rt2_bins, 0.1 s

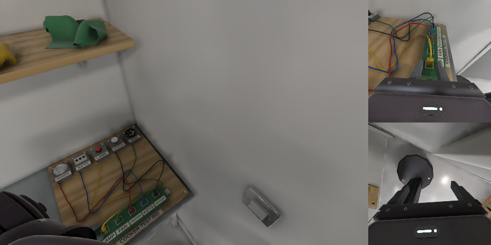R 166 -217 105, 0 0 -100, 0 -100 0, 110. L 157 390 49, 78 -42 -47, -47 -88 2, 34. Base. Head 23 46. Camera 125 34 796, 64 27 -71, 39 -92 0

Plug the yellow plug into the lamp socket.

0 128 128 128 128 128 128 0 119 133 138 125 138 134 140 128 128 128 128 128
